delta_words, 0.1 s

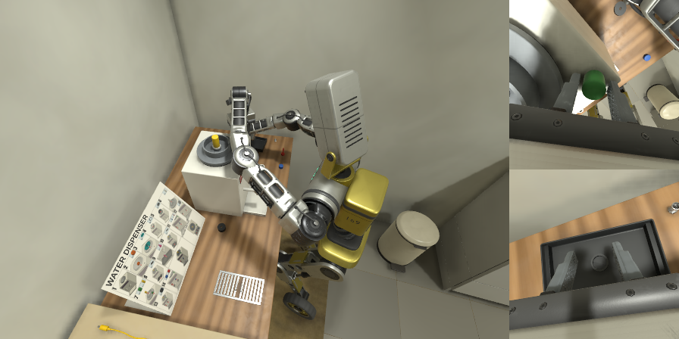R -46 1009 1126, 20 75 63, 95 0 -30, 52. L -65 742 837, 0 100 -1, 92 0 40, 41. Base. Camera 1066, -1 76 65, 100 1 0

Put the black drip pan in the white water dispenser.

R right 0 L left 1 up 18 near 2 B500500500
